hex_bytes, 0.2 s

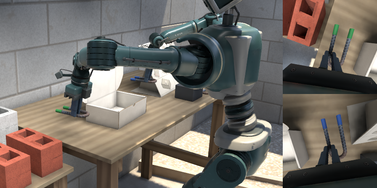R 48 496 1831, -17 98 9, 45 0 89, 11. L -233 507 1345, -16 98 8, 45 0 89, 11. Base. Camera 1398, 1 30 95, 100 -4 0

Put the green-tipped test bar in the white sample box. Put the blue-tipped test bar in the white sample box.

7606587A38017EA810FF26AB80E7417FA7F7800FFB800800800
